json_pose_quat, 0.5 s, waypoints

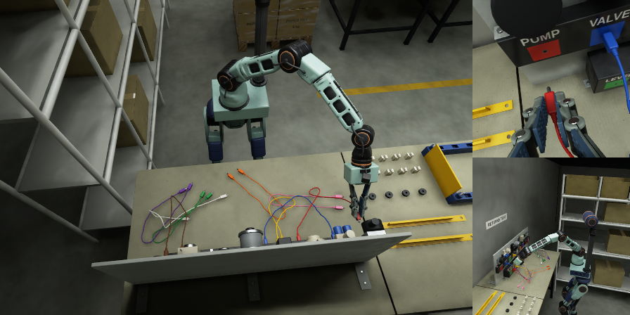R 664 398 192, 63 0 -78, 1 -100 0, 13. Base. Camera 993 -42 1164, -53 2 -85, 9 100 -3
{"arm": {"position": [0.664, 0.398, 0.192], "rotation": [0.001, -0.942, -0.003, -0.335], "gripper": 0.013}, "base": [0.000, 0.000, 0.000]}

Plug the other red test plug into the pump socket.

{"arm": {"position": [0.684, 0.394, 0.197], "rotation": [0.003, -0.942, -0.001, -0.336], "gripper": 0.000}}
